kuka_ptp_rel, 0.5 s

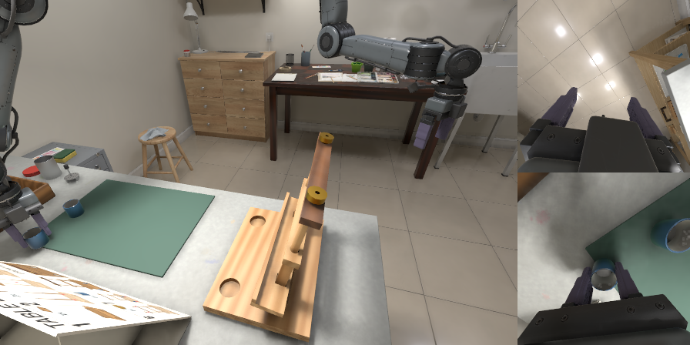R joints 14 61 -116 35 10 26 84, 84 -716 35, 0 0 -100, -38 92 0, 41. L joints 5 1 7 86 29 -91 -36, 443 337 169, 0 0 -100, 0 -100 0, 94. Torso joints 658. Base. Camera 776 -413 513, -73 39 -56, 49 87 -4

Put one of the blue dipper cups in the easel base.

R: PTP_REL {A1 0.78, A2 1.21, A3 -0.18, A4 1.77, A5 -0.43, A6 -0.45, A7 -0.17}
R: GRIP(33.2)
